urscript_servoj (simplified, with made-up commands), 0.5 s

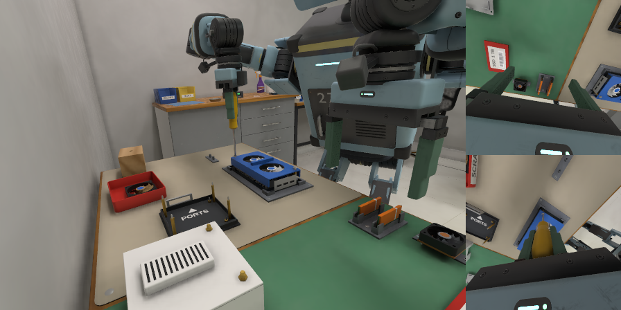R joints 146 50 -107 121 107 -85 132, 425 -214 176, -1 1 -100, -90 -43 0, 27. L joints 119 32 -82 86 -91 97 -146, 571 173 138, 0 -1 -100, -35 -94 0, 110. Torso joints 375. Base. Camera 912 239 274, -69 -65 -32, -67 74 -6
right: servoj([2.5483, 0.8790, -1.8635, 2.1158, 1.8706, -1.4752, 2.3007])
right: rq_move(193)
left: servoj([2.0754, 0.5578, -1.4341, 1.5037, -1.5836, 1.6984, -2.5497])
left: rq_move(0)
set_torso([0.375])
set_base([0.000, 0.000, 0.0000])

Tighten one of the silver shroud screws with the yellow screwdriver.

right: servoj([2.5846, 0.8747, -1.9089, 2.1235, 1.8743, -1.4429, 2.8383])
right: rq_move(255)
left: servoj([2.0763, 0.5569, -1.4338, 1.5022, -1.5833, 1.6993, -2.5502])
